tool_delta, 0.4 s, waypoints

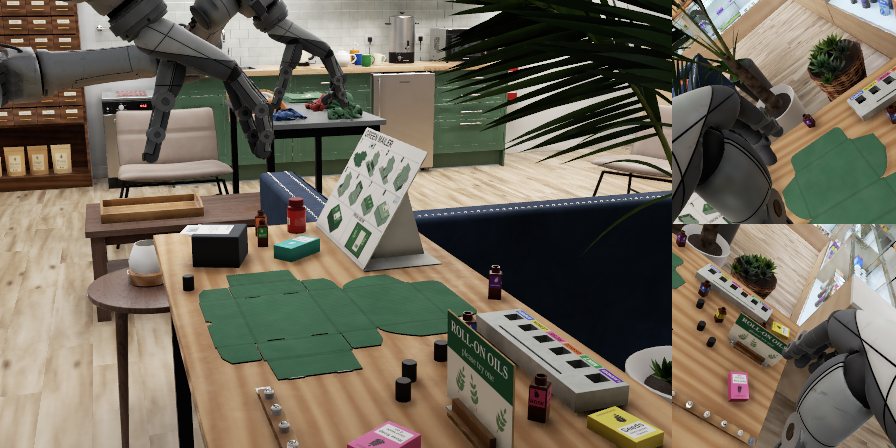R -150 149 903, 0 100 0, 96 0 27, 104, tips 9 -10 133, 25 112 135, 7 113 135, -11 113 131. L -47 155 1434, 0 100 0, -96 0 -27, 90, tips 9 10 133, 21 -112 135, 5 -81 129, -13 -92 131. Base. Camera 571, 0 26 97, 100 1 0

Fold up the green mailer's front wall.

R500500500t500500500i500500500 L499500500500500500483t500500500i496500500m502534452r503550444 B500500500
